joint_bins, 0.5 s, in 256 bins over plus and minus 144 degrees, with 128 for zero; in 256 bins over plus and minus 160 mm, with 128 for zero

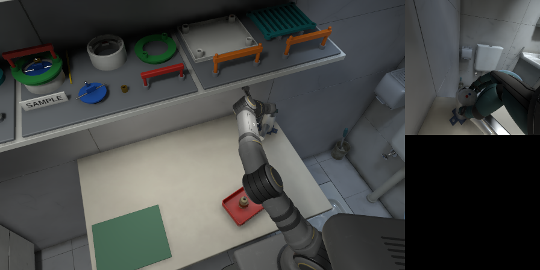R joints -37 50 -58 76 -7 52 126, 616 -130 171, 56 -22 -80, -37 -93 -1, 37, tips 13 13 104, 18 63 105, 3 62 105. Torso joints 507. Base. Camera -10 374 1053, 54 -21 -81, -34 -94 1

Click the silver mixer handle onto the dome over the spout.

133 129 129 126 129 126 126 70 128 128 128 128 128 128 128 128 128 128 128 128 128
